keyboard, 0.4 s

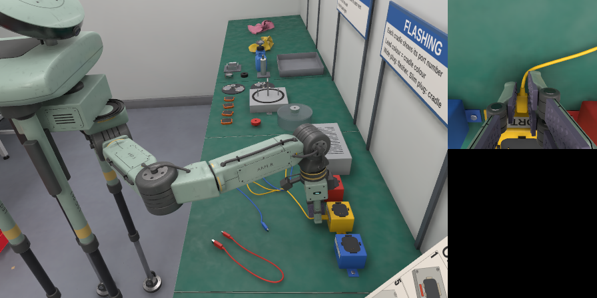R 192 690 645, 12 99 -1, 6 0 100, 12. Base. Camera 1525, -5 57 82, 100 9 0

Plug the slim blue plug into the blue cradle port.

> z9
